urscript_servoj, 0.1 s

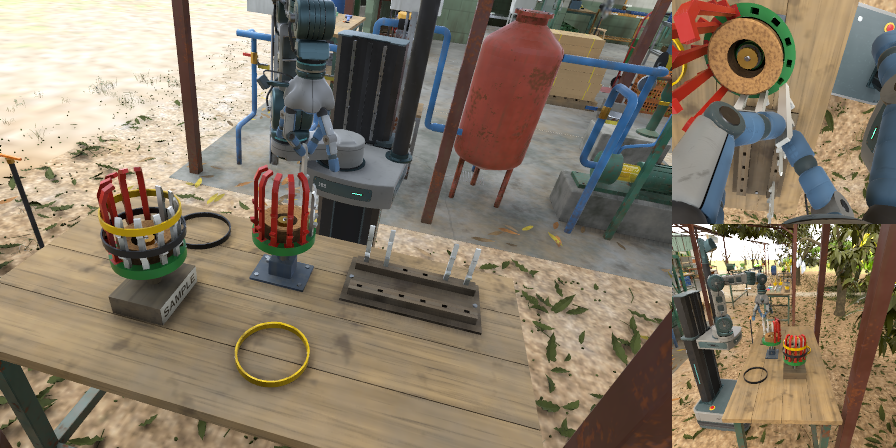R joints 53 -82 -9 104 -3 85 -117, 404 11 329, -1 0 -100, -86 51 1, 2, tips 0 -12 156, 97 0 155, 0 10 157, -98 0 156. Torso joints 566. Base. Camera 1211 314 714, -80 -21 -56, -32 94 10
servoj([0.9238, -1.4365, -0.1522, 1.8206, -0.0519, 1.4767, -2.0469])
rq_move(251)
set_thumb([0.000, -0.012, 0.156])
set_index([0.097, 0.000, 0.155])
set_middle([0.000, 0.010, 0.157])
set_ring([-0.098, 0.000, 0.156])
set_torso([0.566])
set_base([0.000, 0.000, 0.0000])

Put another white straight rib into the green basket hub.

servoj([0.9297, -1.4764, -0.1306, 1.9377, -0.0134, 1.3295, -2.2086])
rq_move(255)
set_thumb([0.000, 0.000, 0.149])
set_middle([0.000, -0.009, 0.145])
set_base([0.000, 0.000, 0.0004])
